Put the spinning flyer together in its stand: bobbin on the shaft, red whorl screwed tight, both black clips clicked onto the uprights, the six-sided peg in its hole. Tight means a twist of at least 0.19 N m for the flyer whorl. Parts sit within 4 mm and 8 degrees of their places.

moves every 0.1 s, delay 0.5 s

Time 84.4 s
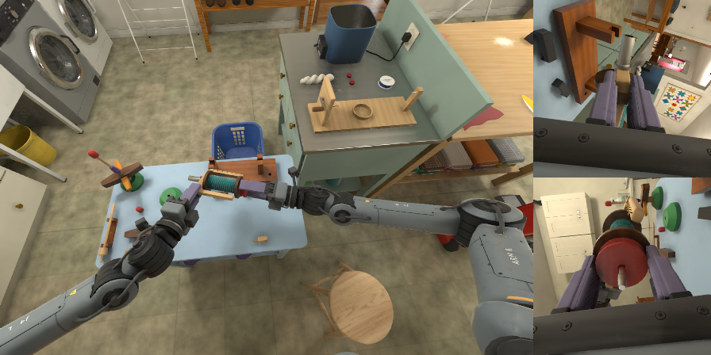C564 R478642311402504519501599488055e613609275 L446640310519535591503407536017e368601205

R500500501446502511500 L500501500509500498500
R500500500446502511500e500506494 L500501500508500498500
R500500500446502511500 L500501500505500498500
R500500501446502511500 L500500500503500499500
R500500500446502511500 L500500500502499499500
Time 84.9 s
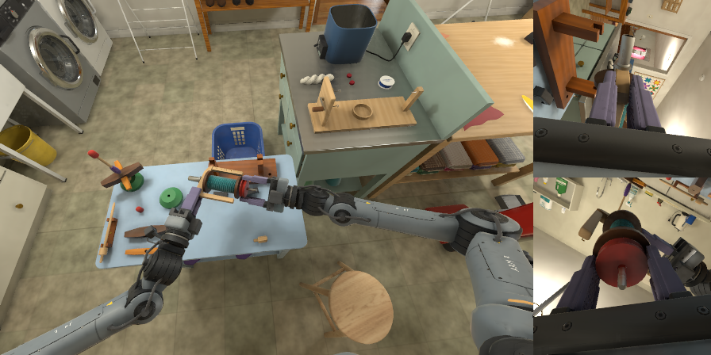C564 R478642312402503520483540410055e613614271 L446642309520509598499400510017e373610204

R500501500447502511500
R500500500450502510500e499506494
R499500501453502509500
R499500501458502508500
R500500500463502507500
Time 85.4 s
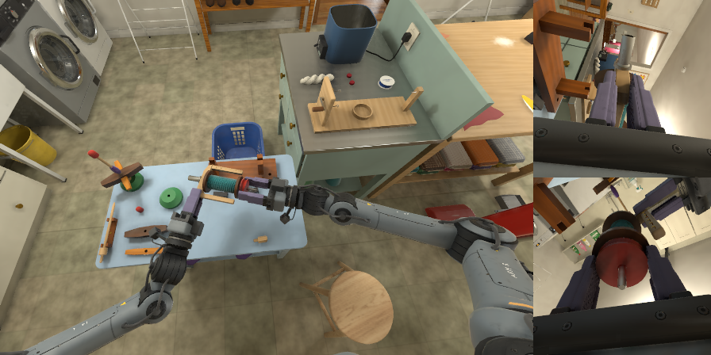C564 R478642312402503520483441421055e613618266 L446643309520500598497400500017e375614204

R500500499468501506500 L500498500502500500500
R500500500473501506500
R500500500479501504500
R500500500484501503504 L500499500502500500500
R500500501487500502500
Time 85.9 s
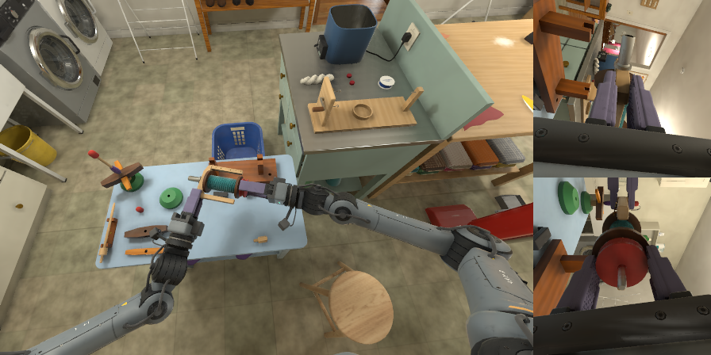C564 R478642312402503520496400495055e612622263 L446643309519500598496400501017e375614204

R499500500490500502504e500499501
R499500500493500501500
hold
hold
hold
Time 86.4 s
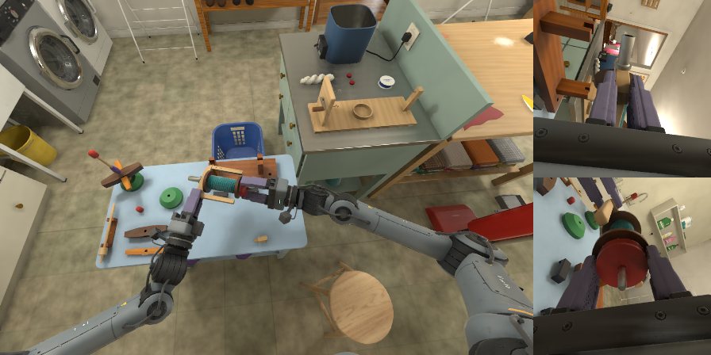C564 R482646310402503520504406534055e615628259 L449646307519500598497400500017e379617202

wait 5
R499500499
hold
hold
L500499501
R499500500498500501500
R499500500493500502500
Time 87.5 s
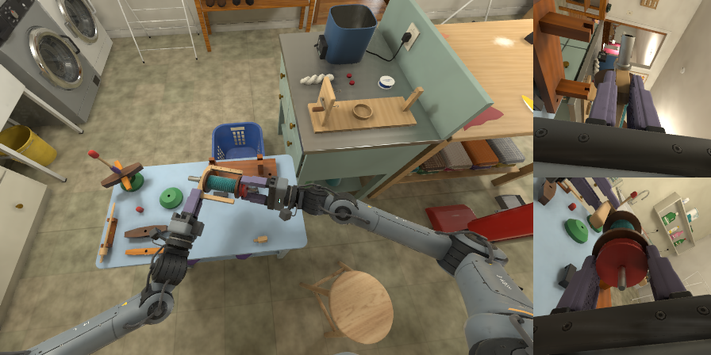C564 R478642312402503520505409540055e612624261 L446643309519500598497400500017e375614204

R499500500489500502500
R500500500489501502500
R500500500491501502500
hold
hold
hold
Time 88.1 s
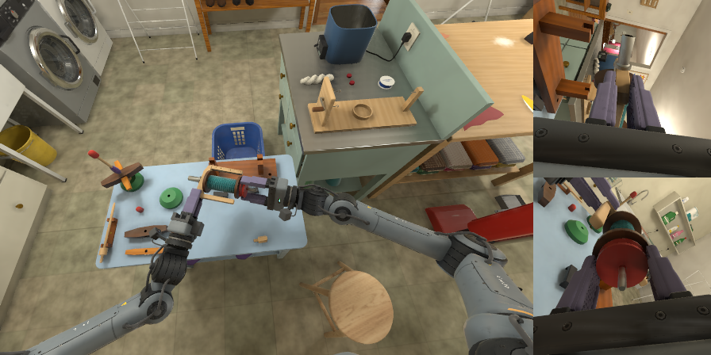C564 R478642311402503520506411545055e612624261 L446643309519500598497400500017e375614204

hold
R500500501498500500511 L500499500502500498500
hold
R500500500499500500500
R500500500
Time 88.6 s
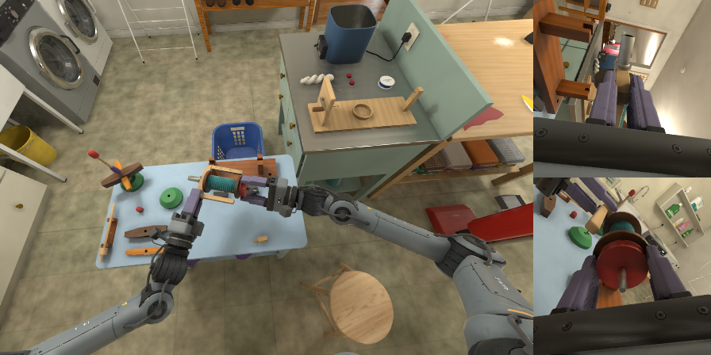C564 R478642311402503520508415553055e611625260 L446643309519499598497400500017e375614204

hold
hold
R501500500501500500500 L500499500500500500500
R504500499505500499500
R511499498512500497500
R519499496520499496500 L500500500500500499500
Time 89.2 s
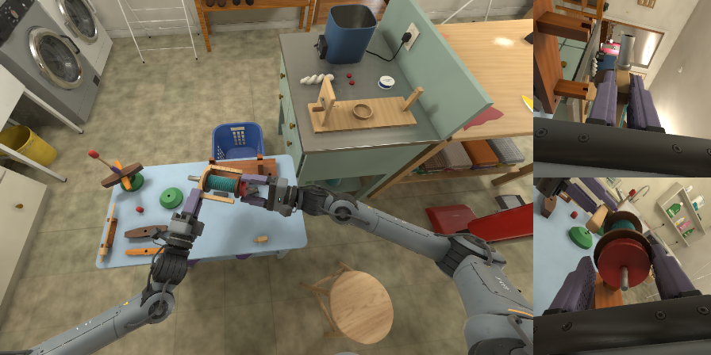C564 R478642311402503520508416554066e611625260 L446643309519498598496400498017e376614204

R525499494521501495500 L501500503
R529499492516504495500 L502500508500499500500
R530499490502509498514 L504500518499496500500
R528499489484515502500e524487476 L508500531498492500500
R527499488471519507500e521489474 L511503540498489501500
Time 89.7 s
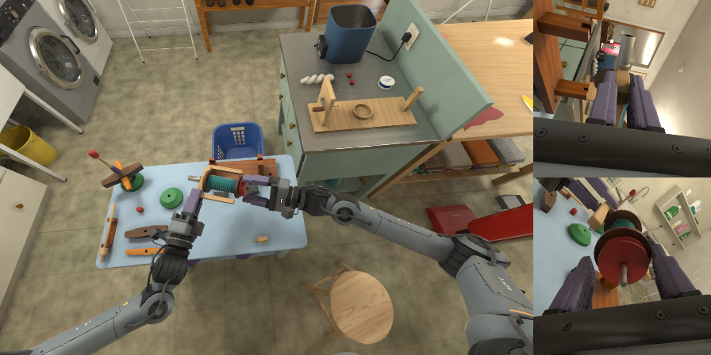C564 R482642311402503520506410542066e616622259 L446643309519498598497400499017e376614204

R527498487465522511500e518492472 L514507543497485501500
R522499489468520511500 L512510535497486501500
R514499492479514509500e505502477 L508508520498492500500
R506499495487509507500e497516464 L502506509499496500500
R505500495489507506500e488529443 L501506505500497500500
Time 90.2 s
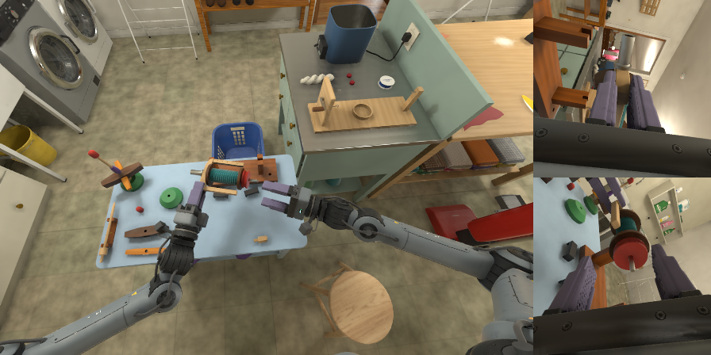C564 R497642306407507536509409541066e629614248 L448643319511501599498400502017e384621213

R508500495490507505500e479533431 L503507505500497500500
R509500497492506504500e475526440 L502505504
R507500499494505503500e477518456 L500504502
R503501500496503501500e486510476
R501501500499501500500
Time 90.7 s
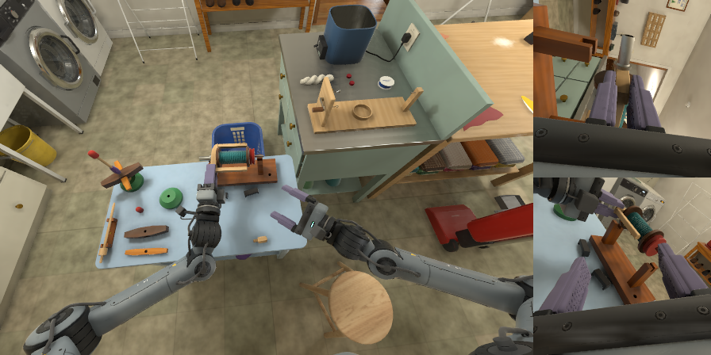C564 R505641301418513556538438569080e630620228 L453648332493506600499400506017e397630222

hold
hold
hold
L501499500
L502500501
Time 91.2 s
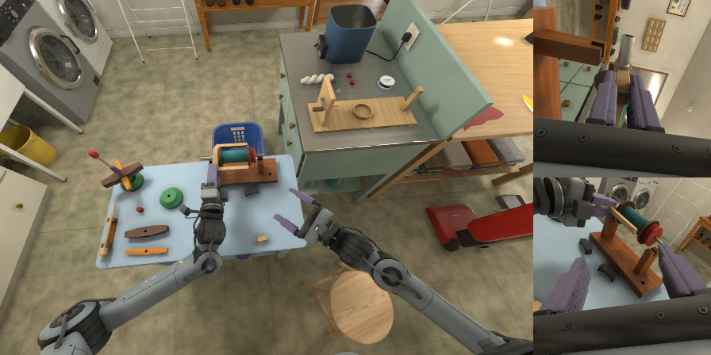C564 R509641300423517562547449572080e621628208 L453650334491506599499400506017e399631223

L502503501
L501506500
L500509499
L499511500
L499510500e501500502
L500508501
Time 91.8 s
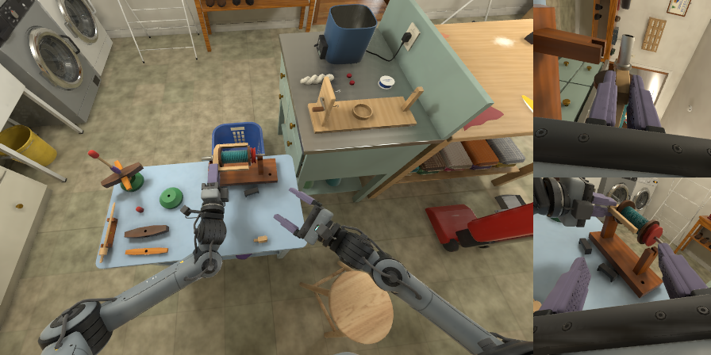C564 R509641300423516562547449572080e621628208 L454651334491506599499400506017e400631224

L500506501
L500507500
L500506500
L500504501
L500503501
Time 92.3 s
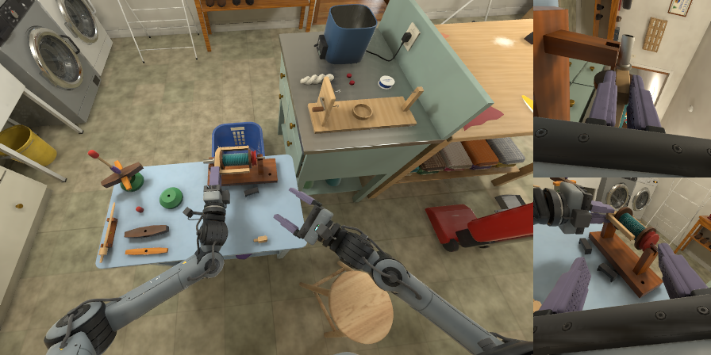C564 R509641300423516562547449572080e621628208 L454656334491506599499400506017e401632224

hold
L500500501
hold
hold
R498501501503500497500 L500500501500500500517
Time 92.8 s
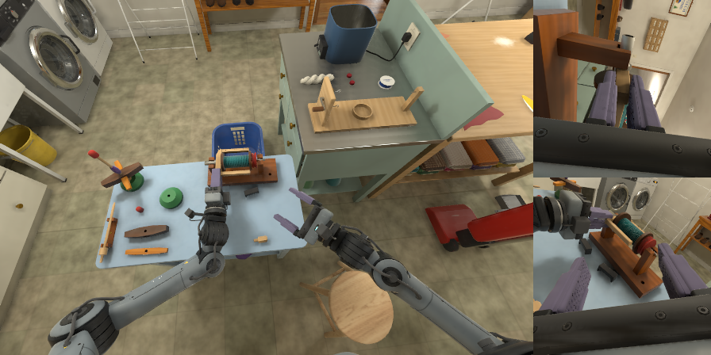C564 R509641300423516562547449572080e621628208 L454659334491506599499400506017e402633224

R496503502507499493500
R493507505515498485500
R490511507523497476500
R487514509528495470500
R486515509531494466492
R487514509533494464500 L500500497
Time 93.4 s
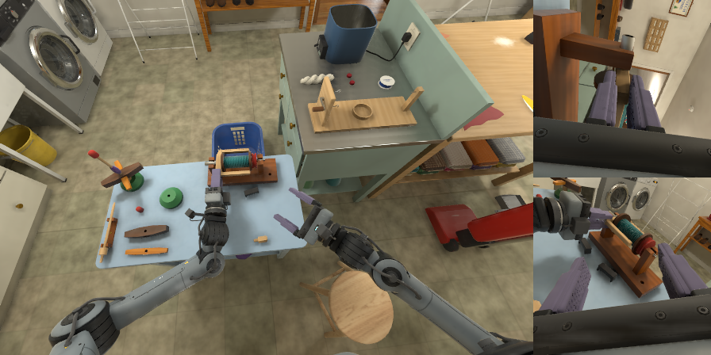C564 R508641300423517562545445570080e620629209 L454660334491506599499400506017e403633224

R489512507532493464500 L500500492499500501500
R490512507531491463500e491507515 L501500485497501505500
R491511507530491462500e492506517 L502499480495502510538
R493510507529490462500e492506515 L501498479491505520500
R493509505528489462500e491506514 L501500480486508531500
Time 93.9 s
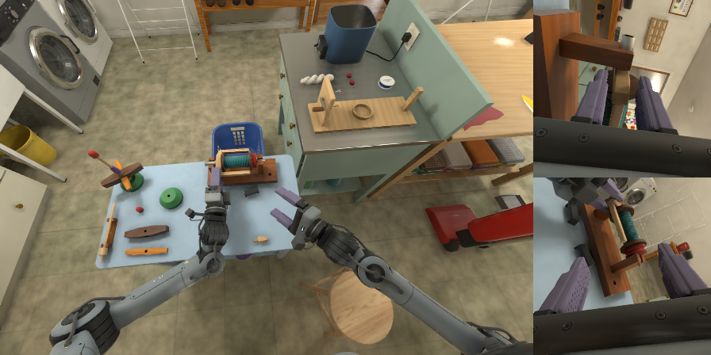C564 R502648304428524566501406534080e613635213 L454659334491506599499400506034e402633223

R494508506528488461500e492505515 L500501485483511537500
R495507506527488461500e492504516 L501504488481514540500
R495506505526487461500 L500507489482517541500
R496506505525486460500 L499510490482519539500
R497506505524485460500 L498515491483521537500
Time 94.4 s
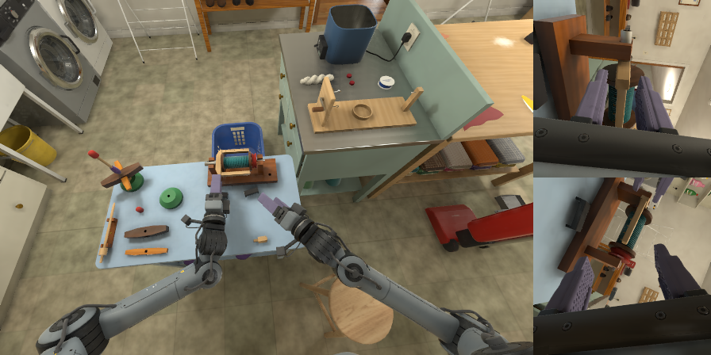C564 R497654308436532570437426476072e608639221 L454659325494516599523404517034e395629220

R497505505523484460500 L497517493485522533500
R497505504522483460500 L497519493486520528500
R496506504521482460500 L497518494488518523500
R497506505520482460500e492497526 L498514496492513515500
R497505505520481459500 L499509497496507508500
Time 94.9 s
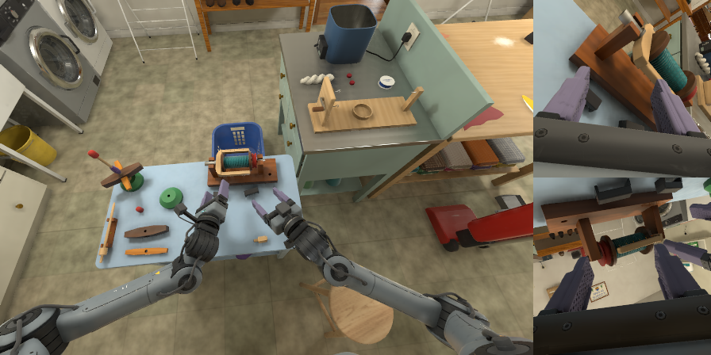C564 R497662309446541573425515436072e607644229 L457668316499549587590462522072e387619221

R496506504519480459500 L500504498498503503500
R496507504517479459500 L500502499499501501500
R495507504516478459500 L500500500
R495507505516477460500
R494508505515476460500
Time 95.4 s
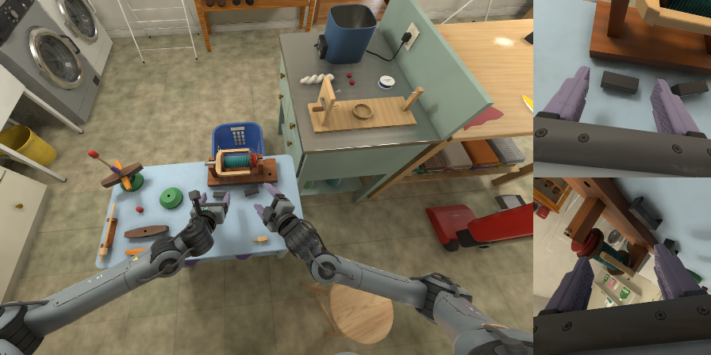C564 R496665311454548575477575438072e603643242 L456675314501564577600499500072e383614223

R493509505514476460500
R491510505513475460500
R491511505511475461500
R491511506510477464500
R492510505508479469500
